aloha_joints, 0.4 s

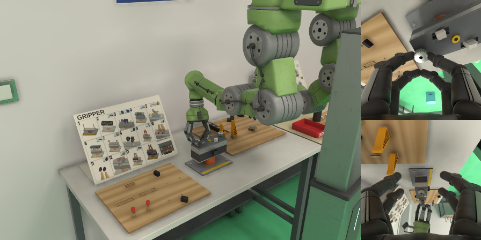R joints 21 -23 52 85 138 161 -72, 416 -206 190, 6 45 -89, -99 13 0, 72, tips 19 -44 146, 18 44 146, -18 44 146, -18 -44 146. L joints -18 -18 84 27 129 131 -153, 441 95 143, -17 11 -98, -54 -84 0, 19, tips 19 17 146, 18 -18 146, -18 -6 142, -18 6 142. Torso joints 820. Base. Camera -383 977 762, 67 -63 -40, -69 -72 -2
[-0.312, -0.316, 1.469, 0.467, 2.254, 2.290, -2.672, 0.15, 0.019, 0.017, 0.146, 0.018, -0.018, 0.146, -0.018, -0.006, 0.142, -0.018, 0.006, 0.142, 0.360, -0.401, 0.915, 1.480, 2.408, 2.815, -1.255, 0.57, 0.019, -0.044, 0.146, 0.018, 0.044, 0.146, -0.018, 0.044, 0.146, -0.018, -0.044, 0.146, 0.820, 0.000, 0.000, 0.000]

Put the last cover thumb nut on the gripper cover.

[-0.337, -0.345, 1.496, 0.469, 2.220, 2.249, -2.969, 0.03, 0.019, 0.003, 0.141, 0.018, 0.001, 0.139, -0.018, 0.000, 0.139, -0.018, 0.000, 0.139, 0.359, -0.405, 0.927, 1.474, 2.401, 2.824, -1.261, 0.57, 0.019, -0.043, 0.146, 0.018, 0.044, 0.146, -0.018, 0.043, 0.146, -0.018, -0.043, 0.146, 0.818, 0.000, 0.000, 0.000]
